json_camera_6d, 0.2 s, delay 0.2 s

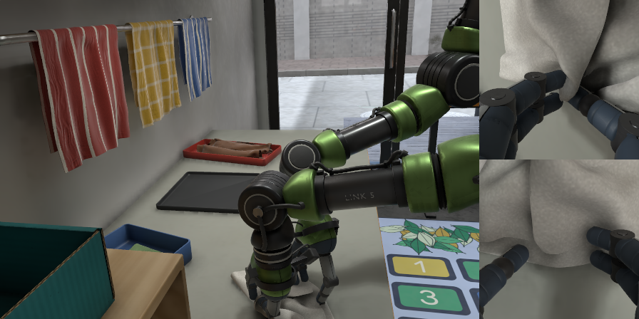R 134 241 795, -4 95 30, -43 -29 86, 52, tips 0 -36 145, 12 32 147, -12 35 146. L 38 247 763, -12 58 80, 31 79 -53, 0, tips 0 12 146, 12 -2 147, -12 -3 147. Base. Camera 515, -6 -94 -33
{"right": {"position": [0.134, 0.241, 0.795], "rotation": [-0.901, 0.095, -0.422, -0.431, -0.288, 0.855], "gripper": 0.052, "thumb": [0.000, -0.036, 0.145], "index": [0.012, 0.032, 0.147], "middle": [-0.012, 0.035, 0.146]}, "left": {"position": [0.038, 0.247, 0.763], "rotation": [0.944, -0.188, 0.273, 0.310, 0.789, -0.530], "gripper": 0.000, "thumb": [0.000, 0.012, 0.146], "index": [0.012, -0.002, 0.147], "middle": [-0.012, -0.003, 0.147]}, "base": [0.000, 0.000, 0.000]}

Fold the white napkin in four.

{"right": {"position": [0.135, 0.244, 0.796], "rotation": [-0.901, 0.093, -0.423, -0.431, -0.286, 0.856], "gripper": 0.031, "thumb": [0.000, -0.030, 0.145], "index": [0.012, 0.024, 0.147], "middle": [-0.012, 0.034, 0.147]}, "left": {"position": [0.038, 0.247, 0.763], "rotation": [0.944, -0.188, 0.272, 0.310, 0.790, -0.529], "gripper": 0.000, "thumb": [0.000, -0.010, 0.134], "index": [0.012, 0.015, 0.137], "middle": [-0.012, 0.016, 0.137]}, "base": [0.000, 0.000, 0.000]}
